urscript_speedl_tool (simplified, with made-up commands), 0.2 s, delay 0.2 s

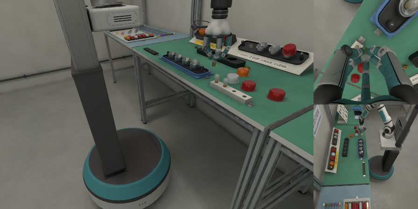R 239 241 754, 0 100 -1, 98 0 21, 20, tips 0 -18 146, 16 -5 146, 10 14 146, -11 15 147, -17 -5 147. Base. Camera 1167, -3 53 85, 100 6 0

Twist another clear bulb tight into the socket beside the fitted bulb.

speedl(in_tool([0.196, -0.004, -0.001, 0.04, 0.01, -0.76]), a=5)
rq_move(246)
set_thumb([0.000, 0.000, 0.000])
set_index([0.000, 0.000, 0.000])
set_middle([0.000, 0.000, 0.000])
set_ring([0.000, 0.000, 0.000])
set_little([0.000, 0.000, 0.000])
set_base([0.000, 0.000, 0.00])
